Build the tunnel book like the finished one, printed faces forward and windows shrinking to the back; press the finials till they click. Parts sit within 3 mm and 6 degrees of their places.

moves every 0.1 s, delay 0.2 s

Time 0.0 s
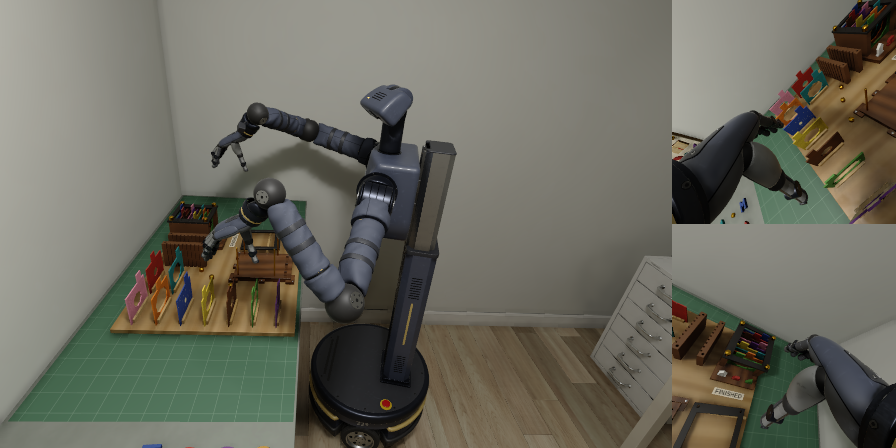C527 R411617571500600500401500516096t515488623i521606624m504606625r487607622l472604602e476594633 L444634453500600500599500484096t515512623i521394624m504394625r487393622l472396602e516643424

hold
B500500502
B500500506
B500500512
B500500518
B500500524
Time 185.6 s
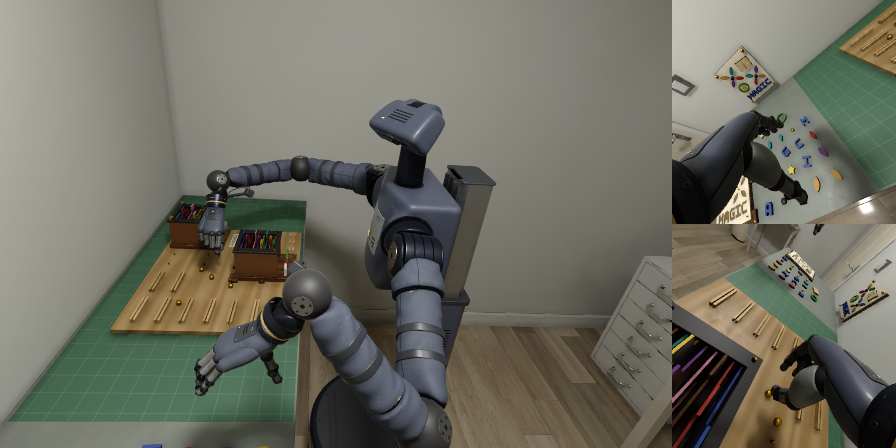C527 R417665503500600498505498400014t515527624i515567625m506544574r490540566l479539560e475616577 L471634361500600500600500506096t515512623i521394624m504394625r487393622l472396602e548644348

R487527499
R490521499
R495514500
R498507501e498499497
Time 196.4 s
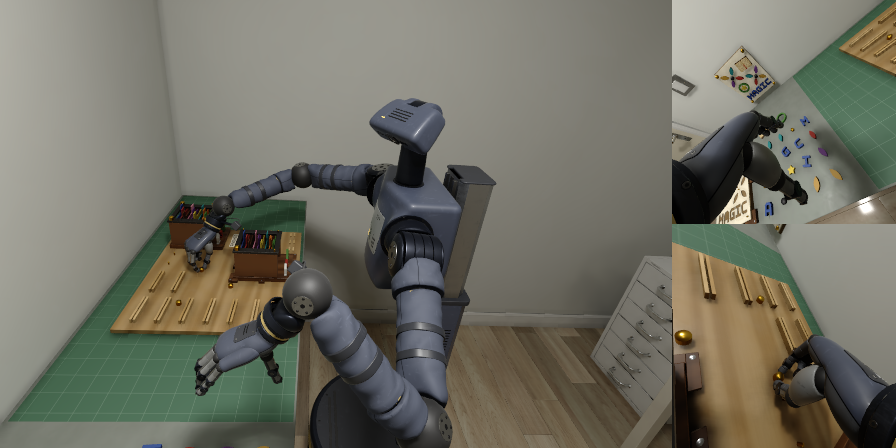C527 R398687512497600498434496425002t515534623i517559625m507544569r490540561l479540555e477623578 L471634361500600500600500505096t515512623i521394624m504394625r487393622l472396602e548643348

R502480501
R508473506m500500497l500501498e506484513
R516469513e513481522
R525467519499500500500m500501498r500501499l500501499e521482530
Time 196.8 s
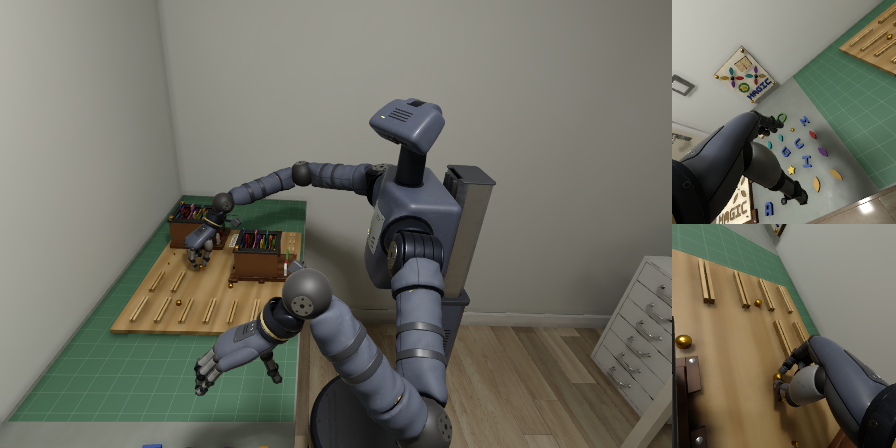C527 R398683512497600498434496425002t515535624i516559625m507544565r490541558l479540553e477621579 L471634361500600500600500505096t515512623i521394624m504394625r487393622l472396602e548643348

R531466524
R533466526499500500500
R534466526r499501499
R534467526500500500500
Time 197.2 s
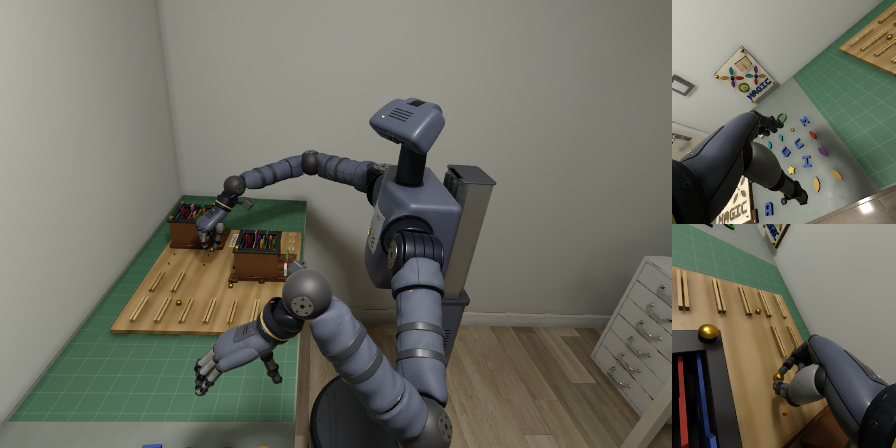C527 R408669520496600497434495425002t515535624i516559625m507545563r490542557l478541551e485613591 L471634361500600500600500505096t515512623i521394624m504394625r487393622l472396602e548643348

R533470525500500501500
R529479522
R523490518
R514501511499499499500
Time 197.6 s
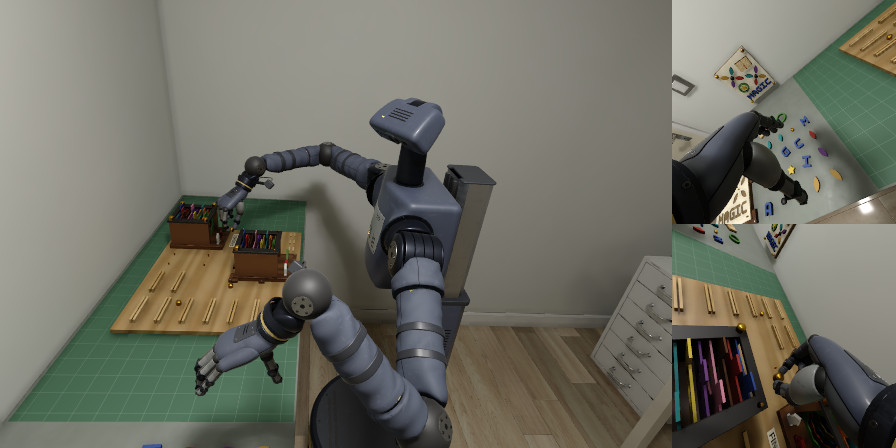C527 R423655531494600497434494426002t515535624i516559625m507545563r490542556l478542551e500608604 L471634361500600500600500505096t515512623i521394624m504394625r487393622l472396602e548643348

R507509506
R502509502
hold
R500501500
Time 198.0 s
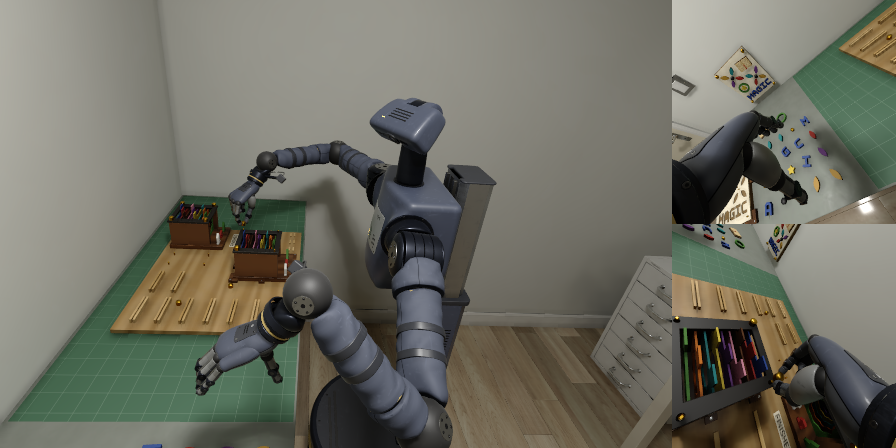C527 R430654537495600496434493425002t515535624i516559625m507545563r490542556l478542551e508608609 L471634361500600500600500505096t515512623i521394624m504394625r487393622l472396602e548643348

hold
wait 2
R500501500
R499503500
R499505500
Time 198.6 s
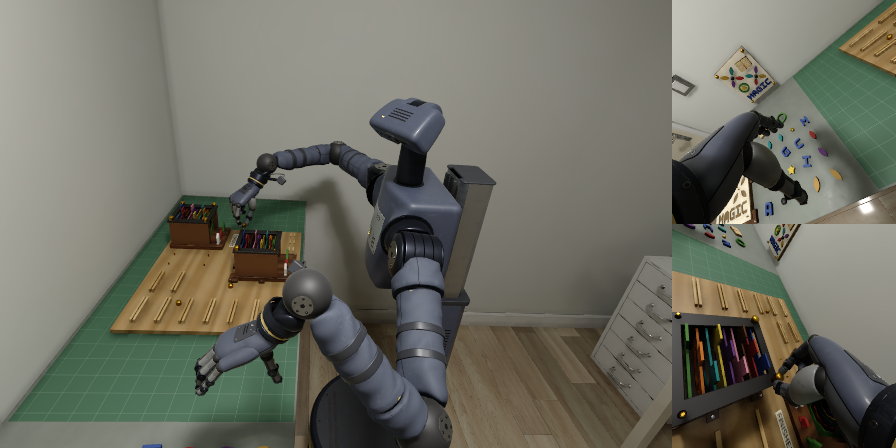C527 R430655537495600496434493425002t515535624i516559625m507545563r490542556l478542551e508608609 L471634361500600500600500505096t515512623i521394624m504394625r487393622l472396602e548643348

R500505500
R500505500
R500505500
R500504500
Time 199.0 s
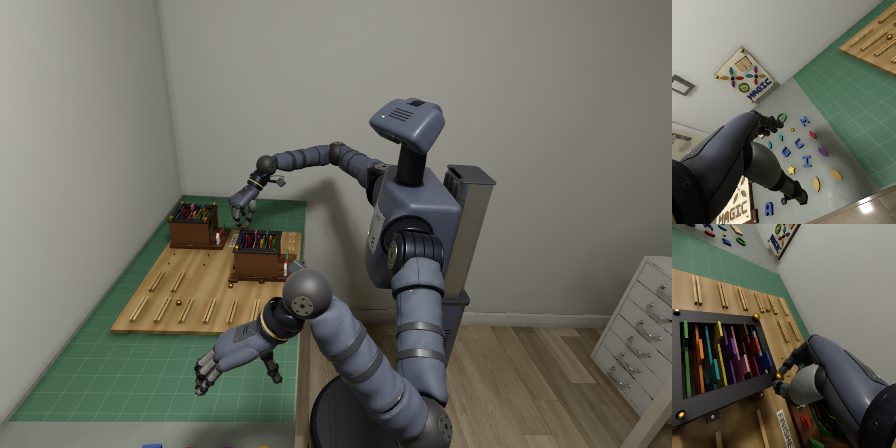C527 R430657537495600496434494425002t515535624i516559625m507545563r490542556l478542551e508609609 L471634361500600500600500505096t515512623i521394624m504394625r487393622l472396602e548643348

hold
hold
hold
Rt500507498i501493498
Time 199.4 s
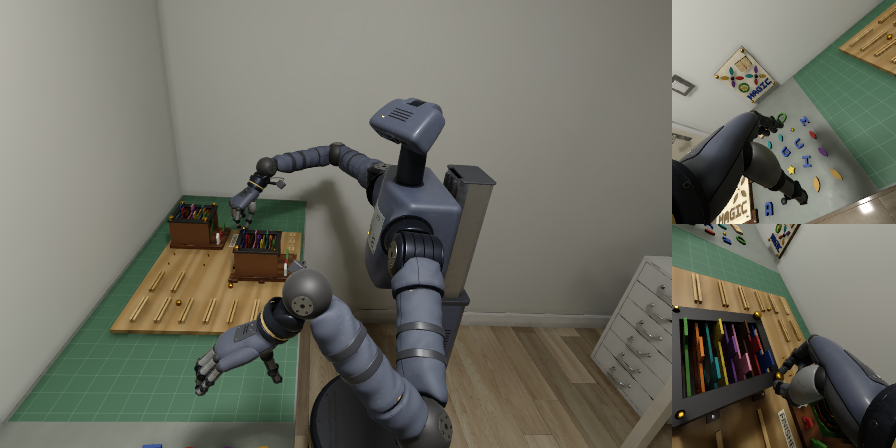C527 R429659537495600496434493425002t515535624i516559625m507545563r490542556l478542551e508609609 L471634361500600500600500505096t515512623i521394624m504394625r487393622l472396602e548643348

Rt500501500i500499500
Rt500499500i500501500
Rt500497500i500502500
Rt500497500i500503500
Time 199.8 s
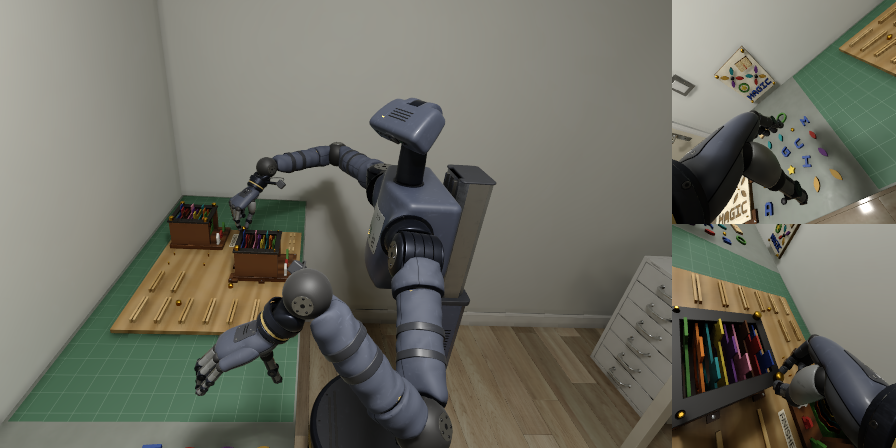C527 R430658537495600496434493425004t515534624i516560625m507545563r490542556l478542551e508609609 L471634361500600500600500505096t515512623i521394624m504394625r487393622l472396602e548643348

Rt501497500i500503500
Rt500497500m500500502r500499502l500500501
Rt500497500i500502500m500499505r500499504
Rm500499504l501498505
